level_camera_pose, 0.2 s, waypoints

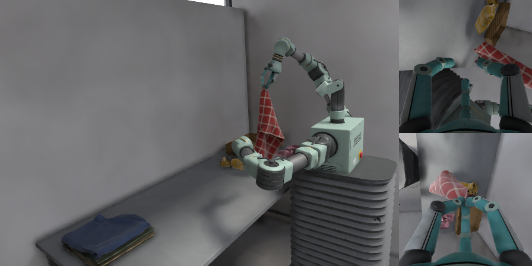R 369 162 1683, -42 91 3, -46 -24 85, 1, tips 0 -9 146, 6 4 145, -8 5 146. L 221 512 1417, 26 58 78, -54 -58 61, 49, tips 0 33 147, 28 -16 146, -28 -16 147. Base. Camera 1492, -2 24 97, 100 8 0
R592540671458591503454476585001t500500500i500500500m500500500 L555628604526558578446442561049t500500500i500500500m500500500 B500500500

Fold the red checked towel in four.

R592541671458591502453476585045t500532475i464478464m538478461 L555628604526558577446443562050t500500501
